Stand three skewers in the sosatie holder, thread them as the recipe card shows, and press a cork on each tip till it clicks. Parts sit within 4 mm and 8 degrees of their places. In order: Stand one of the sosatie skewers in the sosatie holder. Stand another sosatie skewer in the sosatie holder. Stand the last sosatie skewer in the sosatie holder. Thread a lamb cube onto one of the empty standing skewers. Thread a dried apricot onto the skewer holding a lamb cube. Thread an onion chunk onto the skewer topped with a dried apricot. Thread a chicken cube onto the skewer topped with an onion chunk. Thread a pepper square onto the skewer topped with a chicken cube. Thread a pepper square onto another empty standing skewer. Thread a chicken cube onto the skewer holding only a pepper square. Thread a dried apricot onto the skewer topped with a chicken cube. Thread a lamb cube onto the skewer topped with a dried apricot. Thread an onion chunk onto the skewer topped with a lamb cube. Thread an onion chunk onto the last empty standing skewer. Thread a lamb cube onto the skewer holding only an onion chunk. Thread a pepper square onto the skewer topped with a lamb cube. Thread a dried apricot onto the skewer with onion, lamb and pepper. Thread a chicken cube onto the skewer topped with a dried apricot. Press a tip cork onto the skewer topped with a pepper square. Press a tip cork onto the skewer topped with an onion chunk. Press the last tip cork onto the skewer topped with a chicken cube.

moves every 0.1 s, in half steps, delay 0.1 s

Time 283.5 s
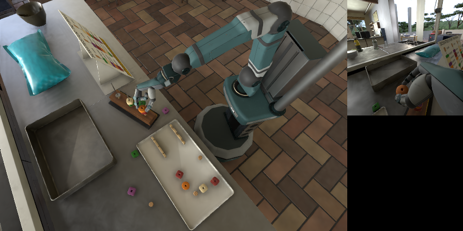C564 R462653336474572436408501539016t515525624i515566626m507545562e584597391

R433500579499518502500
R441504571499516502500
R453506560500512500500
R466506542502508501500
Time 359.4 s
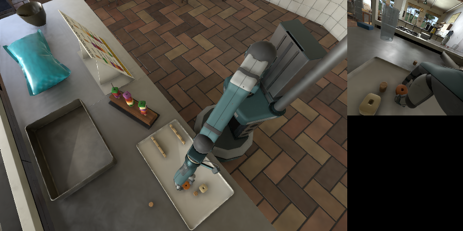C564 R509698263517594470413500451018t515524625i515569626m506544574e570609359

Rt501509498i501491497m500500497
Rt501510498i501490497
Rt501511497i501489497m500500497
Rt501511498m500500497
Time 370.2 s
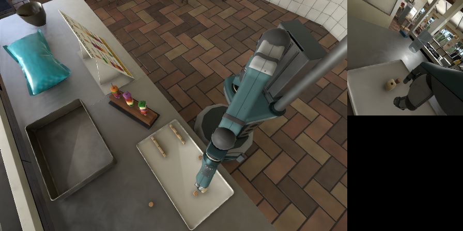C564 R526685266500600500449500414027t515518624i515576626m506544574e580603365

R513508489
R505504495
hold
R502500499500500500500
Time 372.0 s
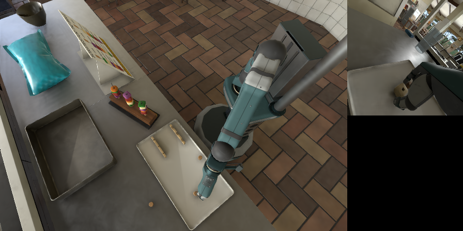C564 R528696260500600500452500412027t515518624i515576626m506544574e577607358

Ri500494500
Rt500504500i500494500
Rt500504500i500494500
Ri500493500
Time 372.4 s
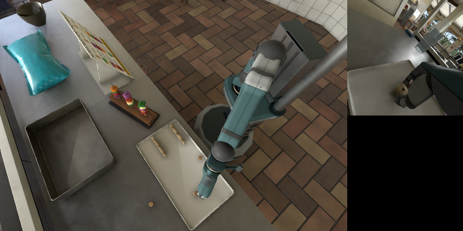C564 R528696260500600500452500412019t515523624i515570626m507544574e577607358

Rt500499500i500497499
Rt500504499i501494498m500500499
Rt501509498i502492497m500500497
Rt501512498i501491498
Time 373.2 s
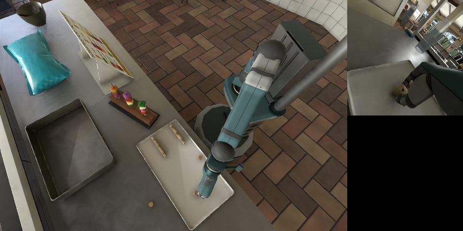C564 R528696260500600500452500412015t515525624i515565625m507544570e577607358

R500496500
R499484502m500500497
R496468505
R485456517500504500500
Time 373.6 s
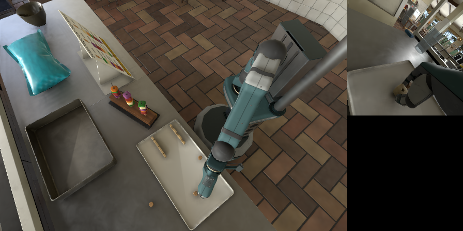C564 R528694260500600500452500412015t515525624i515565625m507544567e577607358

R471452529500508500500m500500497
R453454549500512500500
R439456564500516500500
R430458574500518500500
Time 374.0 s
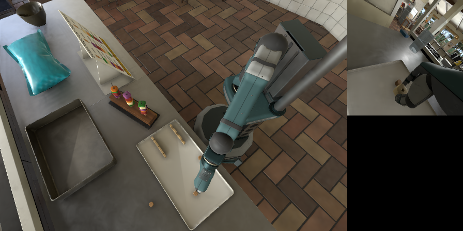C564 R520684267500600500446500416015t515525624i515565625m507544563e578603366

R427460577500520500500
R425460579500520500500
R425458579502520501500
R423458578502520501500
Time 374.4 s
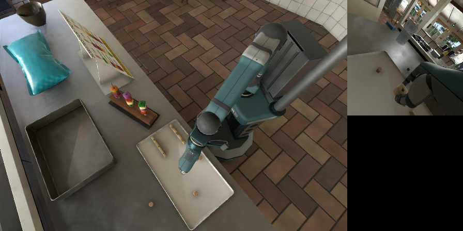C564 R508676281500600499436499423015t515525624i515565625m507544563e578601372

R422458580502522501500
R424460581500522500500
R424458581500520500500
R424458581502520501500
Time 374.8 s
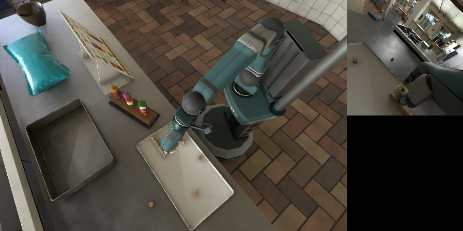C564 R490667299500600499424500435015t515525624i515565625m507544563e576600378

R424458581502520501500
R424460581500520500500
R424462581500520500500
R423466583500520500500
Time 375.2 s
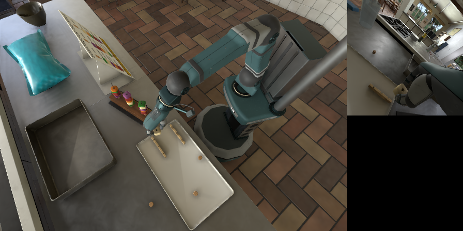C564 R475658315500600500415500447015t515525624i515565625m507544563e572601380

R423470585500520500500
R423472585500520500500
R421478584500520500500
R420484586501518502500
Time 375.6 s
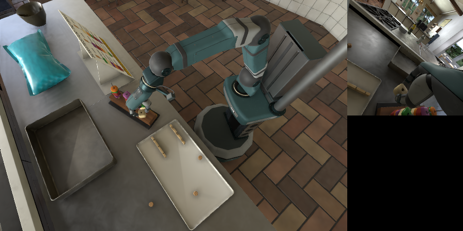C564 R461652329501600500409500459015t515525624i515565625m507544563e567603382

R420488586501518502500
R420492586499518502500
R420498586500518500500
R422502587500518500500
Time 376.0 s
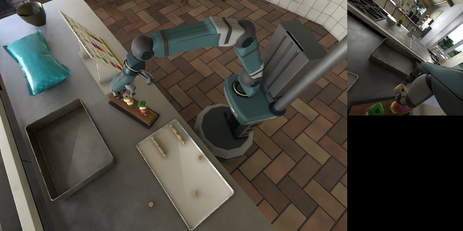C564 R445649347500600500404500472015t515525624i515565625m507544563e556607383

R425506583499516502500
R434508575501514502500
R444508561502510501500
R461506545500508500500
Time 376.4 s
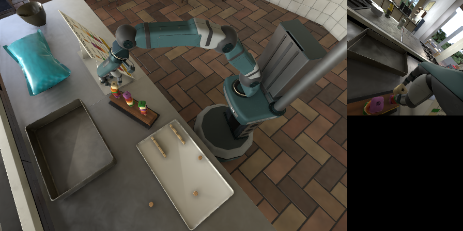C564 R429650363500600500401500484015t515525624i515565625m507544563e543616386

R475504531
R488500515499502502500
R494500507
hold
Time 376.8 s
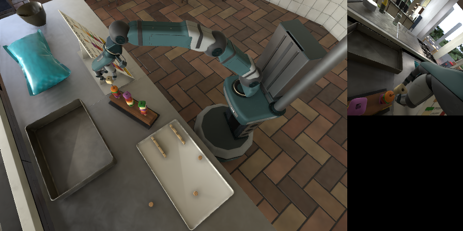C564 R423651370500600500401500488015t515525624i515565625m507544563e536621388

hold
R499500502500500500500
R500500500
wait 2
R500506500
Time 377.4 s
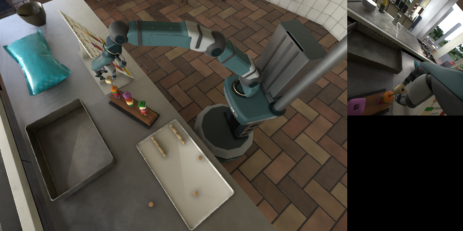C564 R423651370500600500401500488015t515525624i515565625m507544563e536622388

R498514499
R498518499
R500518500
R500520500
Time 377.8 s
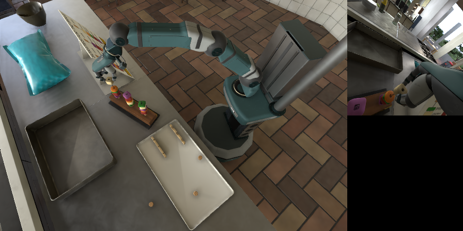C564 R423654370500600500401500488015t515525624i515565625m507544563e537621388

R500526500
R500534500
R500538500
R500532500
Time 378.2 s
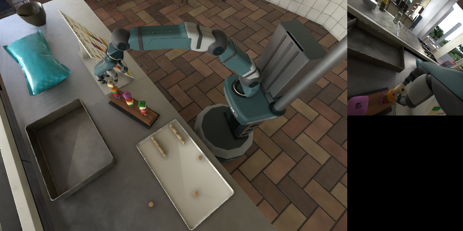C564 R423660370500600500401500488015t515525624i515565625m507544563e538620388

R500526500
hold
R502504501
hold
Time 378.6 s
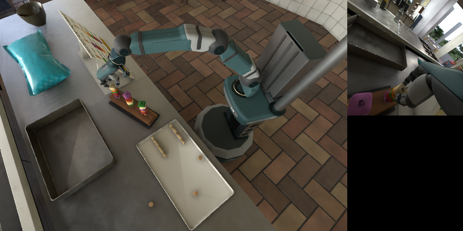C564 R423665370500600500401500488015t515525624i515565625m507544563e539619388

hold
Rt501508498i501493498m500501500
Rt500503500i500498500
Rt500499500i500501500m500499500
Rt500497500i500503500m500499500
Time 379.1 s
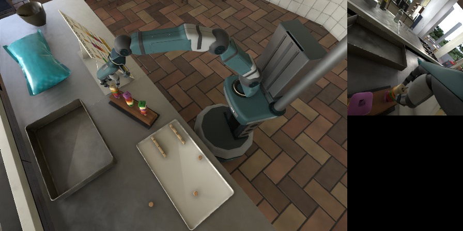C564 R423665370500600500401500488016t515525624i515566626m507545563e539619388

Rt500495500i500505500
Rt500492500i500509500m500500505
Rt500495500i500507500m500500507
Rt500498500m499501507
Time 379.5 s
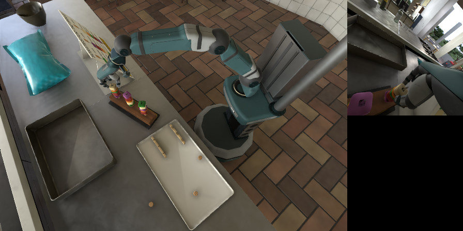C564 R423665370500600500401500488025t515519624i515573626m507543565e539619388

Rm499500506
Rm500500505
hold
Rm500500502
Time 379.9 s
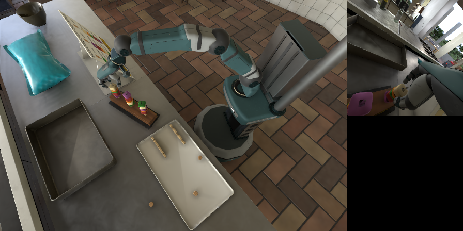C564 R423665370500600500401500488027t515518624i515576625m506543573e539619388

R500498500
R500486500
R501472496
R506462485500498500500
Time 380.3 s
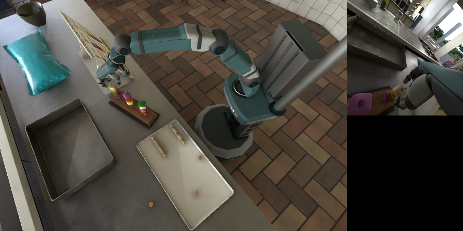C564 R423662370500600500401500488027t515518624i515576625m506543574e539619388

R512458470498498499500
R525464447496496501500
R535478427494496500500
R541494412494494500500
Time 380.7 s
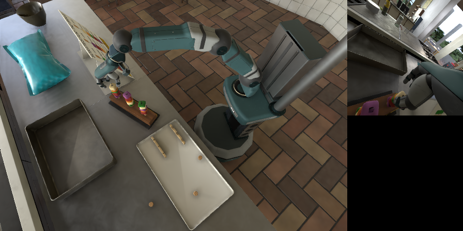C564 R428655359500600497401499485027t515518624i515576625m506543574e542617385

R543510404492492500500
R544518400492492500500
R544524400492492500500
R543528402492492498500
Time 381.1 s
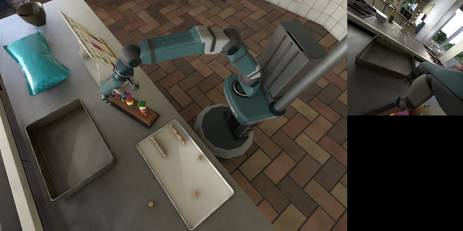C564 R435657342500600492402498480027t515518624i515576625m506543574e547613381

R543530402492494498500
R543530402492494498500
R543530402492492498500
R543532402492492498500
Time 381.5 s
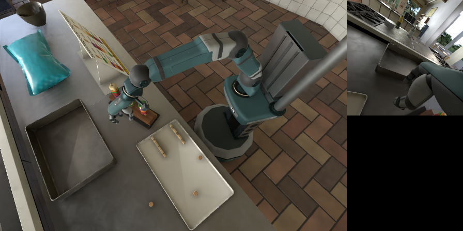C564 R445664319502599486403498474027t515518624i515576625m506543574e552612374

R543532402492492498500
R543532402492492498500
R543532402490492497500
R543532402490494497500
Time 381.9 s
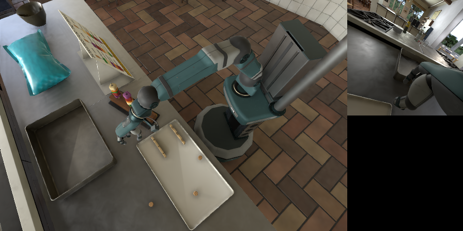C564 R454671299504598481405498469027t515518624i515576625m506543574e553613368

R545532402490494497500
R543532402492492498500
R545532402493492496500
R543532402493494496500
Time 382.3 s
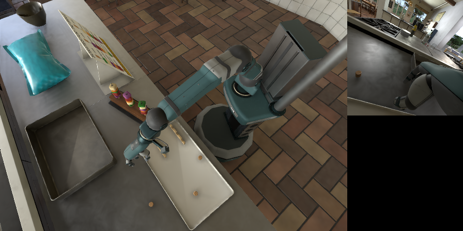C564 R463678278508597476407499464027t515518624i515576625m506543574e553617360

R543532404493494496500
R543530404492494498500
R542530406492494498500
R539528417493496496500
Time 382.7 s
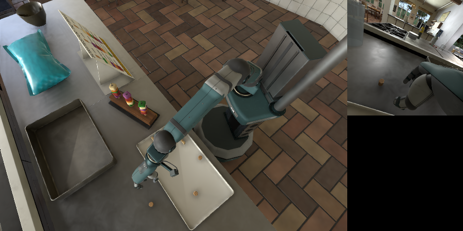C564 R472685258512595472408499460027t515518624i515576625m506543574e553624350

R531522432495498496500
R521514452494498498500
R514510471
R508504486
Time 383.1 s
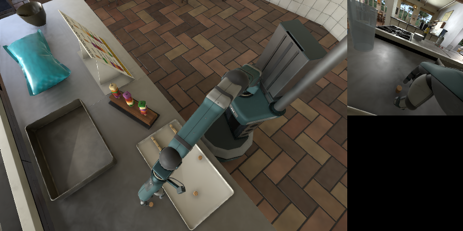C564 R477688248514594469409500459027t515518624i515576625m506543574e553628345

R504502493
R503500497500500500500
hold
hold
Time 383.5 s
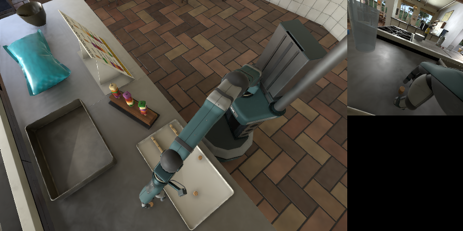C564 R478689246514594469409500458027t515518624i515576625m506543574e553629344

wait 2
R488510497t500505500i500494500
R479520494500502500500
R475530491t500505500
R479534492500502500500t500505500i500496500
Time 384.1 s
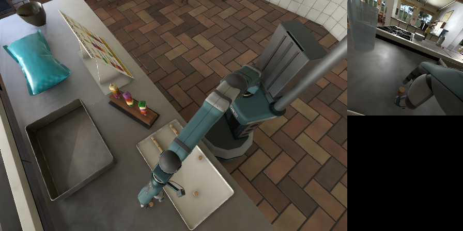C564 R476691246514594469409500459022t515521624i515572626m506543574e551632343

R486534496t501504499i501495499m500500499
R494526500t500502500i500498500m500501500
R498514501t500503499i500496499m500500499
R499504502t500498500i500501500m500500501
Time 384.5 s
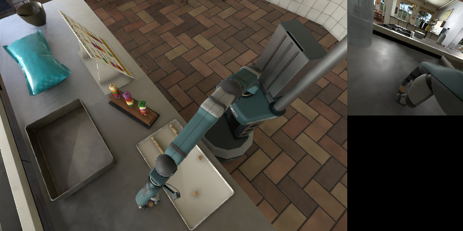C564 R473697244514594469409500460015t515526624i516567625m506544574e549637341

Rt500499500
Rt500499501
Rt500504500i500497500
hold
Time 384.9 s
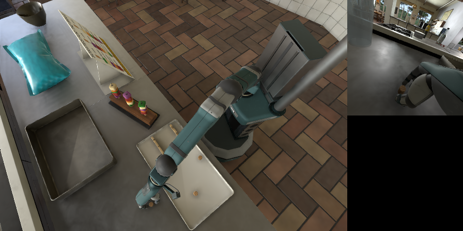C564 R473698245514594469409500460015t515526624i516568625m506543575e549637341

Rt500505500
Rt500504500i500496500
Rt500503500
Rt500504500i500496500
